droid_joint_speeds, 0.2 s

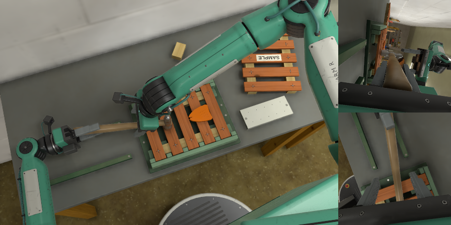R joints 98 14 -116 106 -99 45 25, 513 80 134, 13 35 -93, 94 -33 0, 65. L joints 23 32 -23 74 128 -87 -3, 562 198 94, -13 -99 2, 2 2 100, 32. Torso joints 721. Base. Camera 198 132 1060, 30 -16 -94, -45 -89 0

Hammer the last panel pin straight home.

[-0.22, -0.16, -0.06, -0.23, -0.16, -0.07, 0.03, 0.41, 0.00, 0.00, 0.00, 0.00, 0.00, 0.00, 0.00, 1.00, 0.000, 0.000, 0.000, 0.00]
